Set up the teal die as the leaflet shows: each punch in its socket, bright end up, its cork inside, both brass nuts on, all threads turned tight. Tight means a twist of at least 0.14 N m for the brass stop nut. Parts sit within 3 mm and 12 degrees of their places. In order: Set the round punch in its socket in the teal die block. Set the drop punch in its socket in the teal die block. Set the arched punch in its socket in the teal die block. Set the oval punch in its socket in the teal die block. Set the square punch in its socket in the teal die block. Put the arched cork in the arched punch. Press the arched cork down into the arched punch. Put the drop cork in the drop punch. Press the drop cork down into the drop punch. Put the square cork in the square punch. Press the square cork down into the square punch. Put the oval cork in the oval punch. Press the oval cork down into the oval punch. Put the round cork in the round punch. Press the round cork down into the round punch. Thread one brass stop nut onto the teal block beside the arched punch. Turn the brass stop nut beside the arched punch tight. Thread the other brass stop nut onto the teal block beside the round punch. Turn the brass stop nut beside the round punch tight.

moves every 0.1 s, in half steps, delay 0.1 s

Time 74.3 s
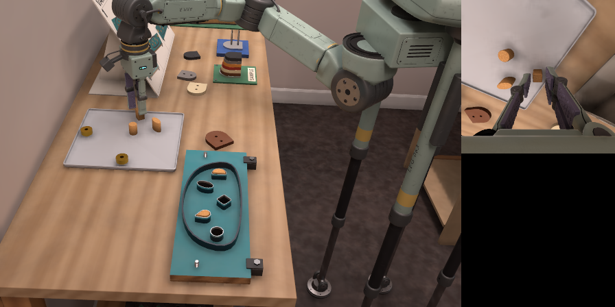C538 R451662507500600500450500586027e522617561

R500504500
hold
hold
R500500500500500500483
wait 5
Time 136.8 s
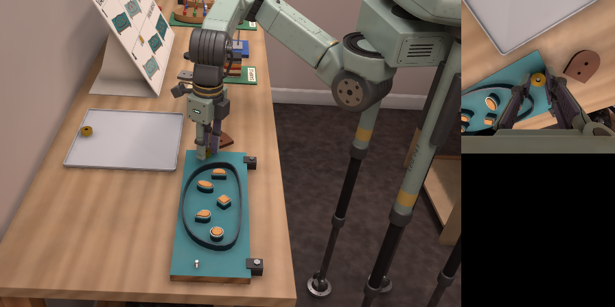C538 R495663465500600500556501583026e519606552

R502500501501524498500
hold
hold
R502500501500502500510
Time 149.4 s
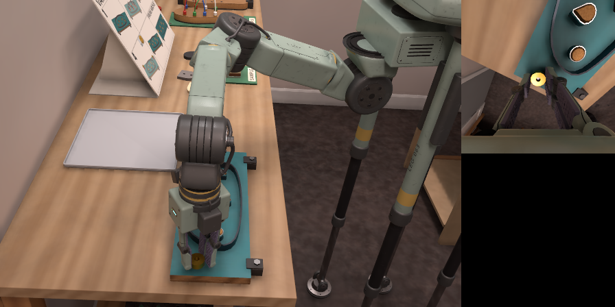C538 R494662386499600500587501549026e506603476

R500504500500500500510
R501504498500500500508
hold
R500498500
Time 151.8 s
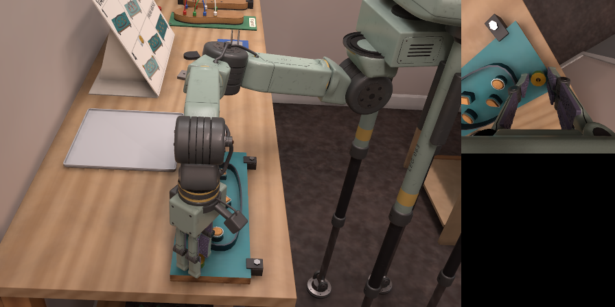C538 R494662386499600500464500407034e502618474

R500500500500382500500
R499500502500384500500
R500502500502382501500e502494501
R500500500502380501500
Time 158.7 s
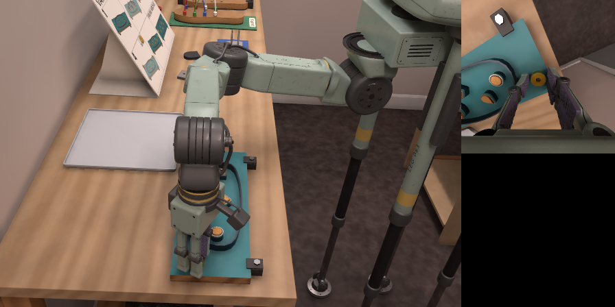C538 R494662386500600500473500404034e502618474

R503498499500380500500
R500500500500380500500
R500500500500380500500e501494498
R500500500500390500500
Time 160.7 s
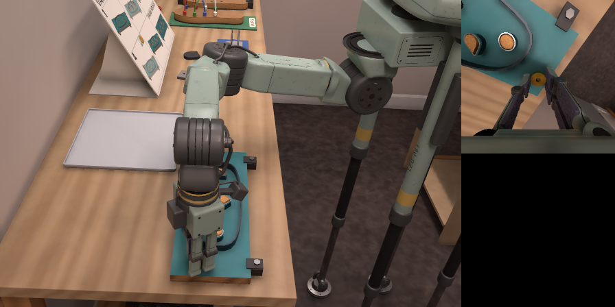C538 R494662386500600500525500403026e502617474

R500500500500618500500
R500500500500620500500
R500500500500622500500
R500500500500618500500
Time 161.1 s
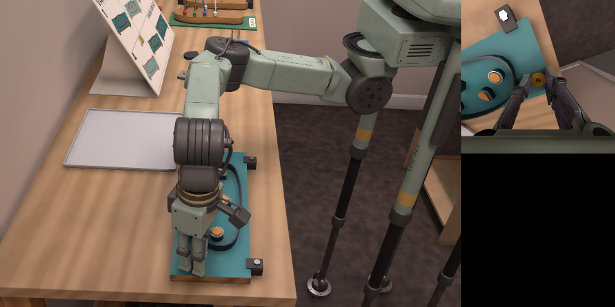C538 R494662386500600500442500419026e503614475

R500500500500618500500
R500500500500620500500
R500500500500620500500e507476505
R500500500500620500500
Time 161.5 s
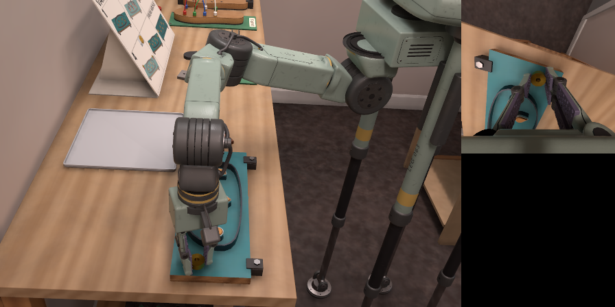C538 R494663386500600500400500493026e504610475

R500500500500616500500
R500500500500618500500
R500500500500618500500
R500500500500618500500e504490500
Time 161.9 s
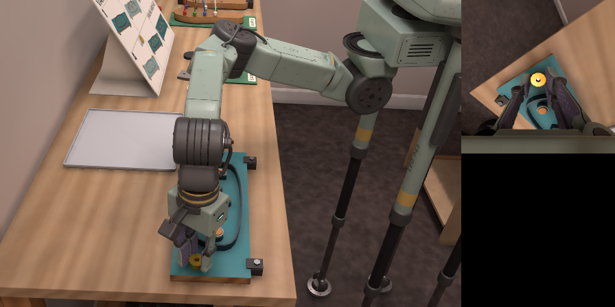C538 R494663386500600500429500571026e505606476

R500500500500620500500e500500500
R500500500500620500500
R500500500500618500500e500500500
R500500500500622500500e497506501
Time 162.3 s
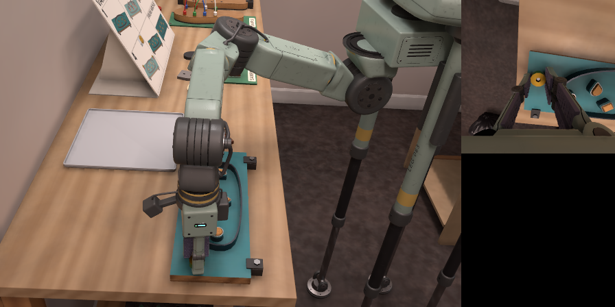C538 R494663386500600500509500600026e505605476

R500500500500620500500
R500500500500620500500
R500500500500612500500
R500500500500570500500
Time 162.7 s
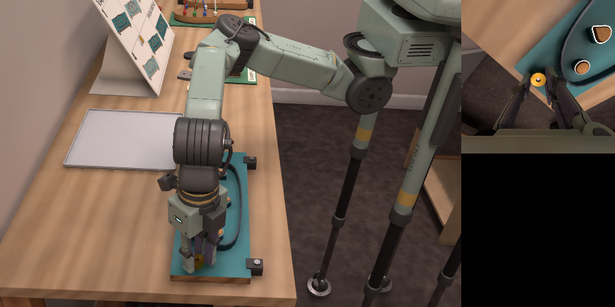C538 R494663386500600500581500558026e506603475

R502498501500526500500
hold
hold
R500498500500500500510
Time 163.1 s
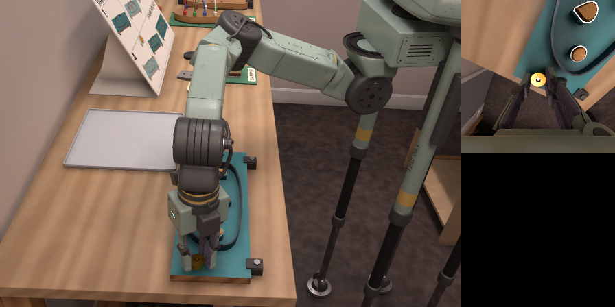C538 R494663386500600500588500548026e507602475

R500498500500500500508
hold
hold
R500502500500492500500
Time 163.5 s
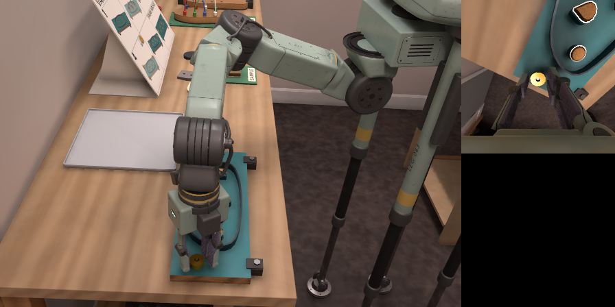C538 R494662386500600500588500548034e507602475

R500502500500454500500
R500500500500414500500
R500500500500394500500
R500500500500388500500
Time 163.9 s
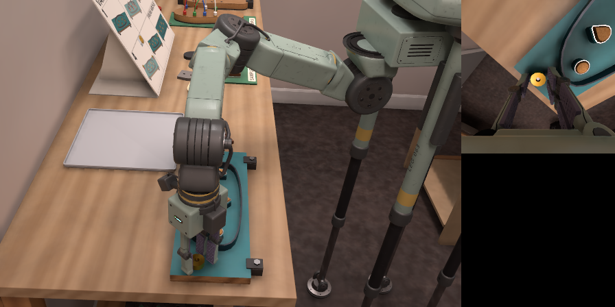C538 R494662386500600500552500585034e505605476

R500500500500388500500
R500500500500388500500
R502500501500388500500
R500500500500388500500
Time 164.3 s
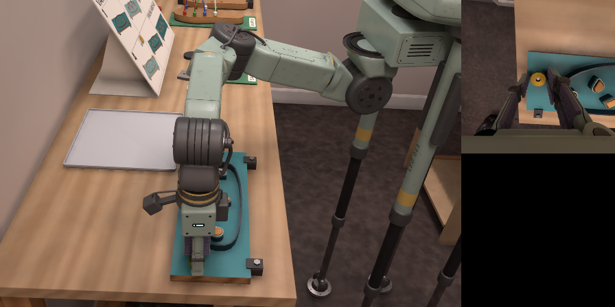C538 R494663386500600500474500596034e504609476

R500500500500388500500
R500502500500388500500
R500500500500388500500
R500500500500388500500
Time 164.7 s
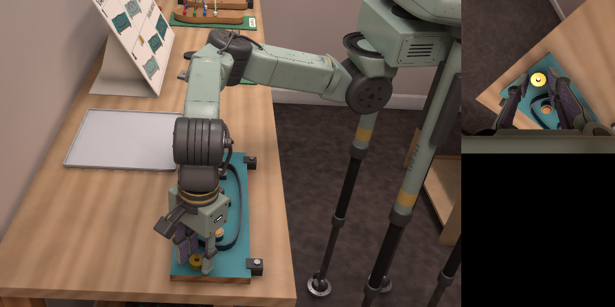C538 R494663386500600500411500546034e503612475

R500500500500390500500
R500500500500388500500
R500500500500388500500
R500500500500390500500
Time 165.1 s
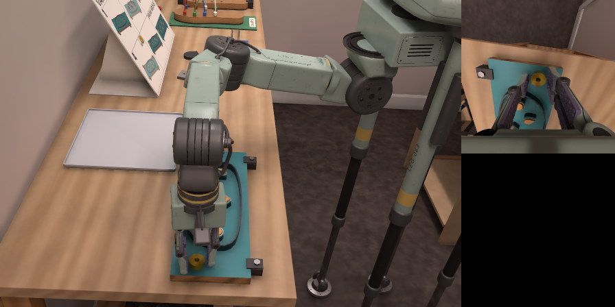C538 R494662386500600500405500467034e502615475

R500500500500390500500
R500500500500396500500
R500500500500432500500
hold
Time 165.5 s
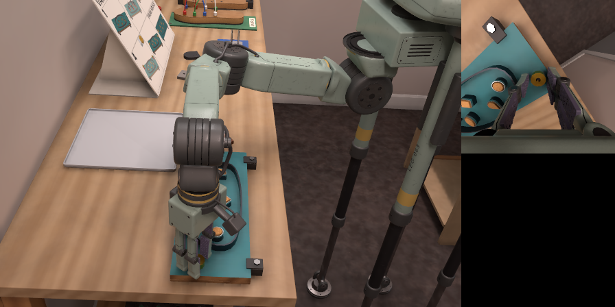C538 R494662386500600500445500416034e502617474

hold
hold
R500500500500500500486
hold
hold
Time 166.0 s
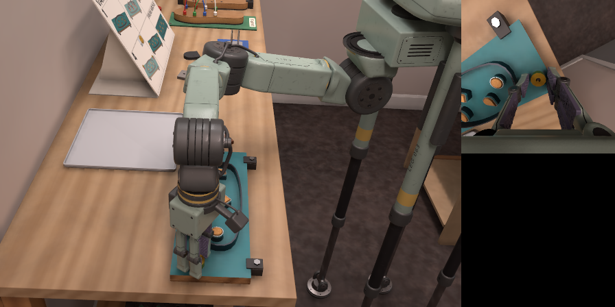C538 R494662386500600500449500414030e502617474

hold
hold
hold
R500500500500524500490
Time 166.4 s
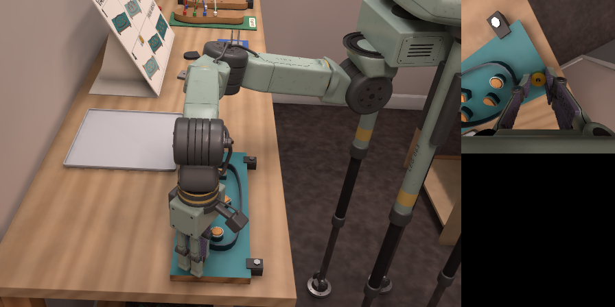C538 R494662386500600500449500414026e502617474

R500500500500568500500
R500500500500600500500
R500500500500610500500e501496498
R500500500500612500500
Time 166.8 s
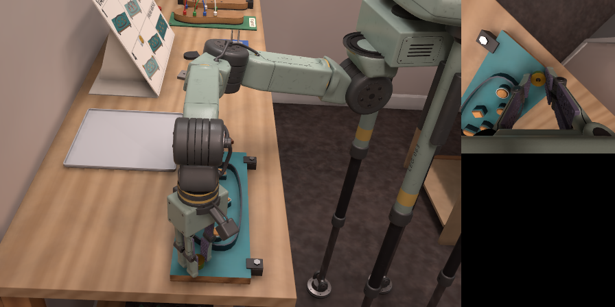C538 R494663386500600500413500451026e502616475

R500500500500612500500
R500500500500614500500
R500500500500612500500
R500500500500610500500
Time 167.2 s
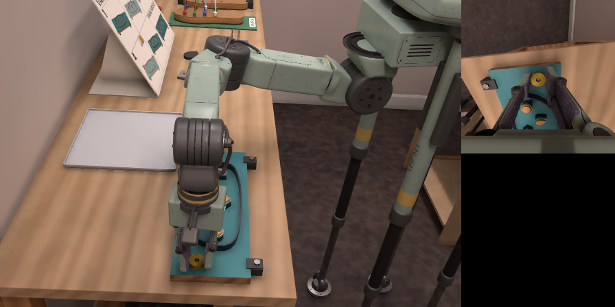C538 R494663386500600500405500530026e503613475

R500500500500612500500
R500500500500612500500
R500500500500612500500
R500500500500614500500
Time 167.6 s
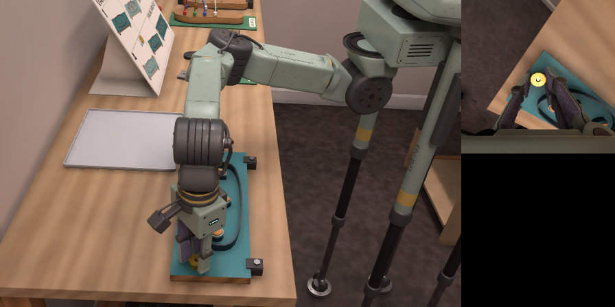C538 R494663386500600500457500590026e504610475

R500500500500612500500
R500500500500602500500
R500500500500578500500
R500500500500556500500
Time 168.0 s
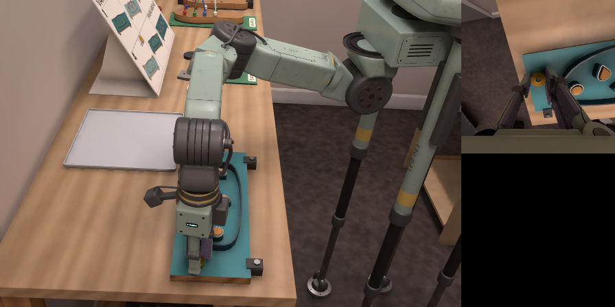C538 R494663386500600500531500595026e505606476

R500500500500542500500
R502500501500528500500
hold
hold
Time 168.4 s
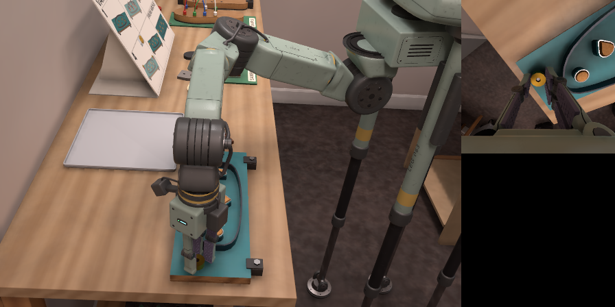C538 R494663386500600500554500584026e505605476

hold
R502500501500502500517
hold
hold
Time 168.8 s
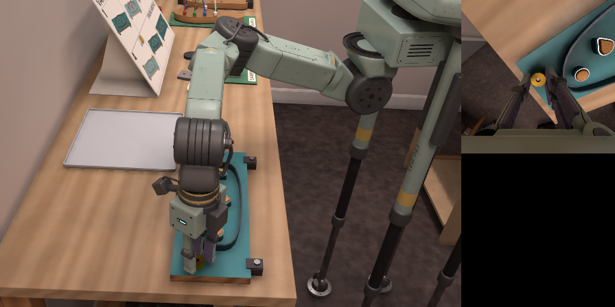C538 R494663386500600500555500584030e505605476

R498500499
hold
hold
R500494500
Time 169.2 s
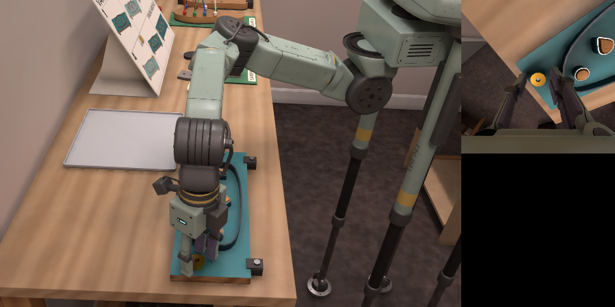C538 R494663386500600500555500583043e505605476

R500482500
R501460498498500499500
R501436498497500501500
R500420500494498504500e506480507
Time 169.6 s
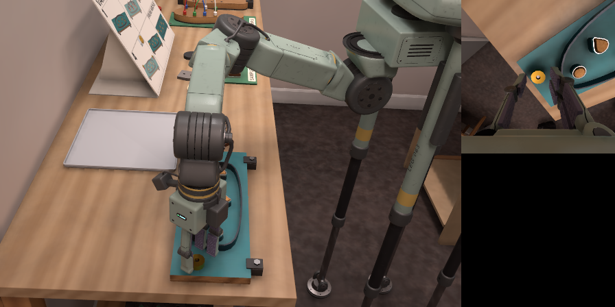C538 R494657386500600499555501583043e507602476

R500414500488498508500e501486515
R497416501482500514500e498486527
R498418499478500519500e493496534
R499432497475500520500e488506538
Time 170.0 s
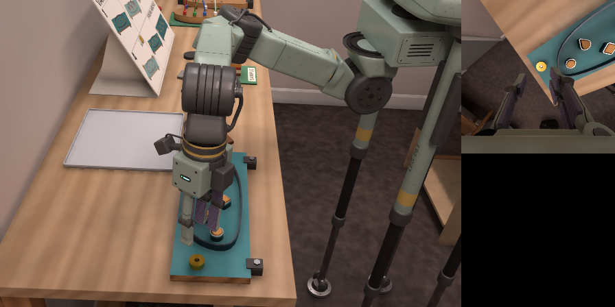C538 R494639386492599489554514583043e506599481

R496456499472500522500e485510544
R496476499472500522500e484514547
R498490499476500519500e483526539
R499496497482500514500e484530526
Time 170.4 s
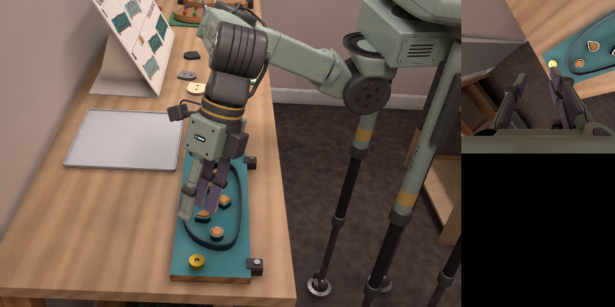C538 R494630385476592470550538578043e503603490

R499502497488500508500
R498500499494500504500
R500500500
hold
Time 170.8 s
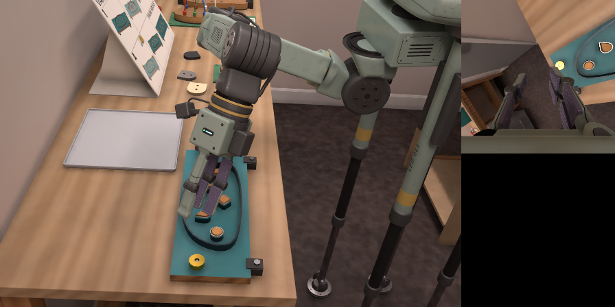C538 R494630385471588463547547575043e502605493

hold
hold
hold
hold
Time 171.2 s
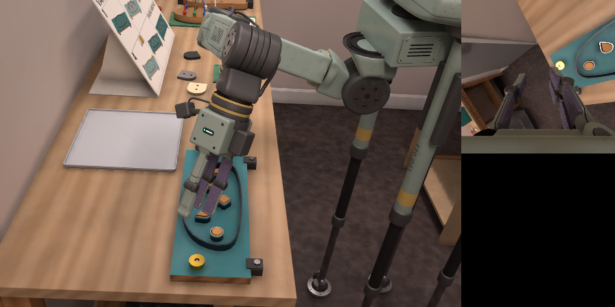C538 R494630385471588463547547575043e502605492

hold
hold
hold
hold
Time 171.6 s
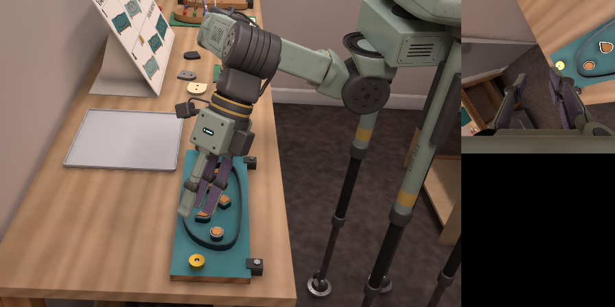C538 R494630385471588463547547575043e502605492

done
